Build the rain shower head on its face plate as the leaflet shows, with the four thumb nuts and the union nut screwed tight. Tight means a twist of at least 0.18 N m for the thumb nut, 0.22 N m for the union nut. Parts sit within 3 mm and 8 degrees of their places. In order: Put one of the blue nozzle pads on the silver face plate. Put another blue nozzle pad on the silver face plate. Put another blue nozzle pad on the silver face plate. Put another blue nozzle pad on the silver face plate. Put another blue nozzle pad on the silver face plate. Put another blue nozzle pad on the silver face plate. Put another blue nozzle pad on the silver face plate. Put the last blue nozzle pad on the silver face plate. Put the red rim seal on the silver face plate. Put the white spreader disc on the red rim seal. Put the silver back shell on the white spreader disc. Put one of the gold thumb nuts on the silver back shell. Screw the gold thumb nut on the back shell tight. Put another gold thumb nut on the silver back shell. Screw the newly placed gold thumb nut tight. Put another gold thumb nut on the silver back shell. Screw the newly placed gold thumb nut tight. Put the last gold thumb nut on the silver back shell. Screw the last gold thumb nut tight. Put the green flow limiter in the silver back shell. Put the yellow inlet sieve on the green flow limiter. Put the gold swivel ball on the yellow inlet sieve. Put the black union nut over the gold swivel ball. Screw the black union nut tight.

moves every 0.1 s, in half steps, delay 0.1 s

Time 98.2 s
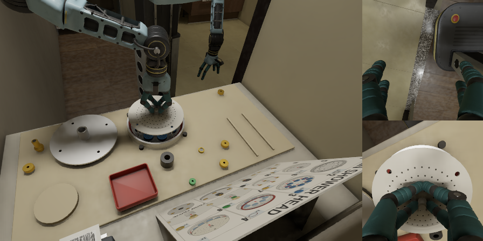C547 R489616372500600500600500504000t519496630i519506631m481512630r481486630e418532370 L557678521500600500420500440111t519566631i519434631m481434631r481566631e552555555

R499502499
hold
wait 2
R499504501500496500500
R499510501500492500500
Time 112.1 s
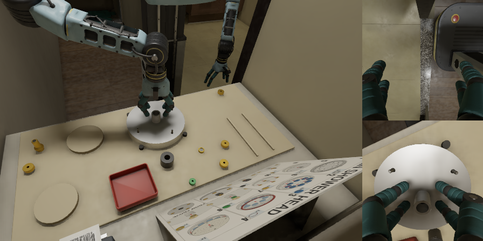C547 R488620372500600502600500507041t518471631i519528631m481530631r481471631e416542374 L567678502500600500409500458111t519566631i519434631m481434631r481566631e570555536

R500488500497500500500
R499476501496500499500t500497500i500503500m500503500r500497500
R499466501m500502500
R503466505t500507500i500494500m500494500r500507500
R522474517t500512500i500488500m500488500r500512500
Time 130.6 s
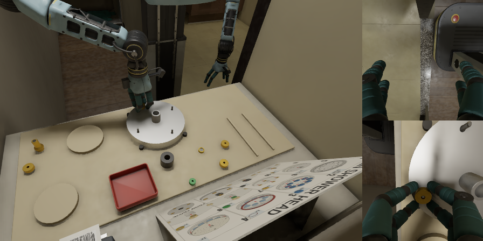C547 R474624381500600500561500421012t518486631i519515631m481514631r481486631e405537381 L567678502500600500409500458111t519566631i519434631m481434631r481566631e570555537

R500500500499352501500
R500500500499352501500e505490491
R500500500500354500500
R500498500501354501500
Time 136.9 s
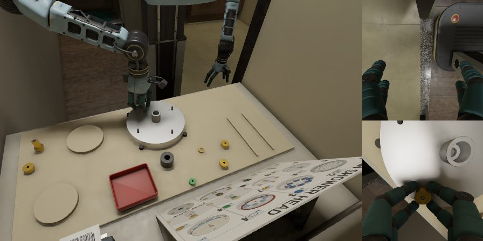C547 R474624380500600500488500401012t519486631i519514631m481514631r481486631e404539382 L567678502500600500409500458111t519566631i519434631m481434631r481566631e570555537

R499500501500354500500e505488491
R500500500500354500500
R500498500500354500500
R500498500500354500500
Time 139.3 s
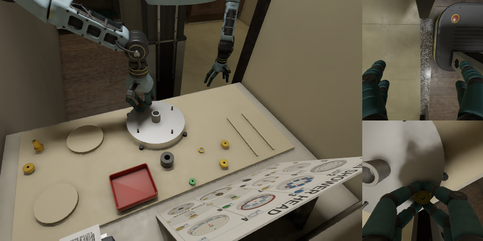C547 R474624381500600500403500524000t519493631i519508631m481507632r481493632e409530375 L567678502500600500409500458111t519566631i519434631m481434631r481566631e570555536

R500500500500644500500i500486494m500485493r500514494
R500500500500646500500i500486494r500514494
R500500500500648500500t499508496r500514493e495508506
R500500500500648500500
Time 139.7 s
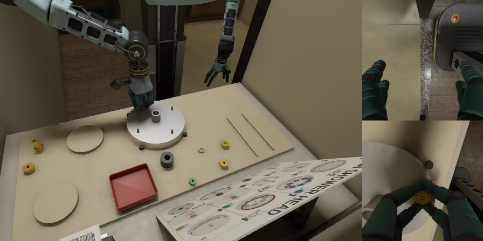C547 R474624381500600500454500589000t519495631i519506631m481506631r481494631e408532376 L567678502500600500409500458111t519566631i519434631m481434631r481566631e570555537

R500500500500646500500
R500500500500646500500
R500500500499646499500
R499500501499648499500
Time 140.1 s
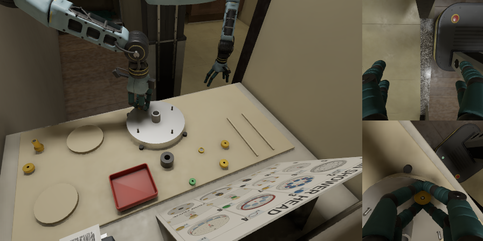C547 R474624380500600500539500592000t519495631i519506631m481506631r481494631e407534378 L567678502500600500409500458111t519566631i519434631m481434631r481566631e570555536

R500500500500648500500e495508506
R500500500501646499500
R500500500501646499500
R500500500500646500500
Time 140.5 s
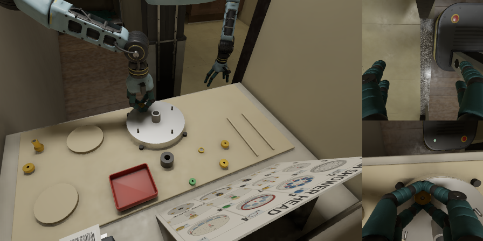C547 R474624380500600500596500528000t519495631i519506631m481506631r481494631e406535379 L567678502500600500409500458111t519566631i519434631m481434631r481566631e570555536

R500500500500646500500e496506504
R500498500500646500500
R500498500499648499500
R499500501499648499500
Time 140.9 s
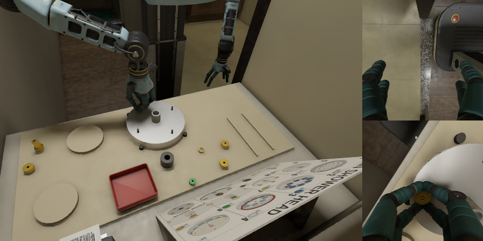C547 R474624380500600500583500444000t519495631i519506631m481506631r481494631e406537380 L567678502500600500409500458111t519566631i519434631m481434631r481566631e570555536

R499500501499648499500
R500498500501646499500e496502504
R500498500501646499500
R500498500500646500500
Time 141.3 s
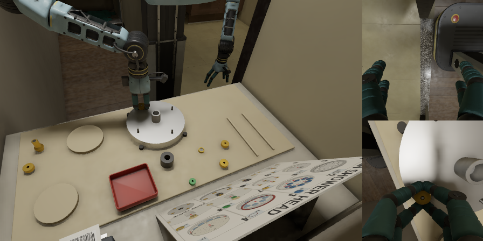C547 R474624380500600500509500400000t519495631i519506631m481506631r481494631e405538382 L567678502500600500409500458111t519566631i519434631m481434631r481566631e570555537

R500500500500646500500
R500500500500646500500
R500498500500640500500
R500498500500598500500t500504497i500492495m500491495r500508495
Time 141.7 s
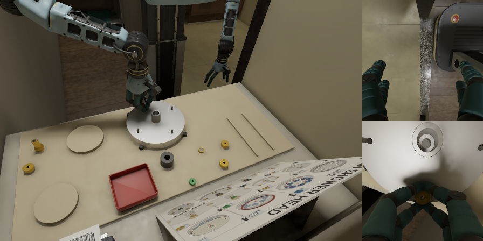C547 R474624380500600500429500430000t519495631i519506631m481506631r481494631e404540383 L567678502500600500409500458111t519566631i519434631m481434631r481566631e570555536

R500496500500552500500t500497499i500501498m500501498r500499498
Rt500492501i500507500m500508500r500493500
R501496501i500508501m500508500r500493501
Rt500494501i500507501m500507501r500493501
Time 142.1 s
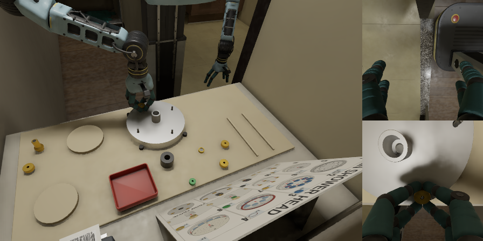C547 R474624380500600500410500457004t519489631i519510630m481510631r481490631e404541383 L567678502500600500409500458111t519566631i519434631m481434631r481566631e570555536

Rt500498500i500503500m500503500r500496500
Ri500501500r500499500
R499500501500490500500
R499500501500450500500e502492494
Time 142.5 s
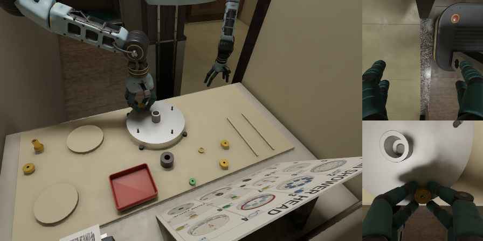C547 R474624380500600500410500457012t519486631i519514631m481514631r481486631e404541383 L567678502500600500409500458111t519566631i519434631m481434631r481566631e570555536

R500500500500404500500
R500500500500370500500
R500500500500358500500
R500500500500354500500
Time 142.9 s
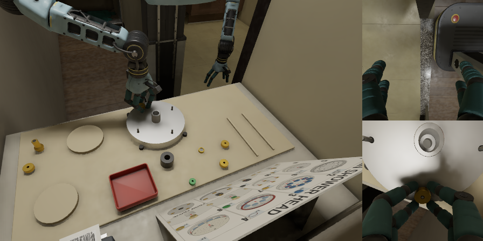C547 R474624381500600500447500415012t519486631i519514631m481514631r481486631e404539382 L567678502500600500409500458111t519566631i519434631m481434631r481566631e570555536

R500498500500354500500e504490493
R501500501500354500500
R500500500500354500500
R500500500500354500500
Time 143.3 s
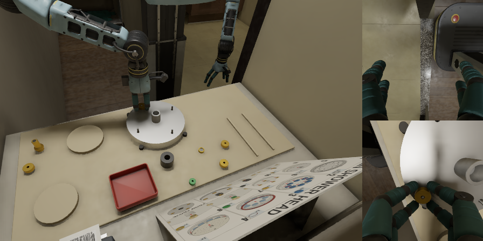C547 R474624381500600500532500405012t519486631i519514631m481514631r481486631e405538381 L567678502500600500409500458111t519566631i519434631m481434631r481566631e570555536

R500498500500354500500e504490493
R500498500500352500500
R500500500500352500500
R500500500500354500500
